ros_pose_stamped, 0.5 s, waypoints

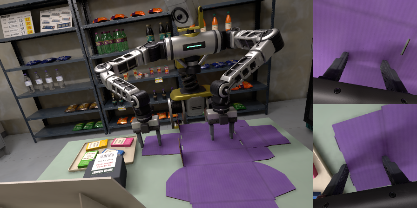R 426 -283 14, 1 5 -100, 10 99 5, 68. L 446 19 15, 1 0 -100, 8 100 0, 66. Base. Camera 1125 -210 457, -93 -3 -35, 2 99 -15
right_pose: {position: {x: 0.4257, y: -0.2827, z: 0.0142}, orientation: {x: 0.049, y: 0.998, z: 0.026, w: 0.002}}
right_gripper: {position: 0.0682}
left_pose: {position: {x: 0.4460, y: 0.0185, z: 0.0148}, orientation: {x: 0.041, y: 0.999, z: 0.000, w: 0.004}}
left_gripper: {position: 0.0657}
base: {forward: 0.0000, left: 0.0000, turn_left: 0.000}

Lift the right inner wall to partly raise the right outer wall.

right_pose: {position: {x: 0.4278, y: -0.2749, z: 0.0288}, orientation: {x: 0.044, y: 0.998, z: 0.052, w: 0.001}}
right_gripper: {position: 0.0662}
left_pose: {position: {x: 0.4449, y: 0.0190, z: 0.0009}, orientation: {x: 0.040, y: 0.999, z: -0.001, w: 0.001}}
left_gripper: {position: 0.0663}
base: {forward: 0.0001, left: 0.0002, turn_left: 0.001}
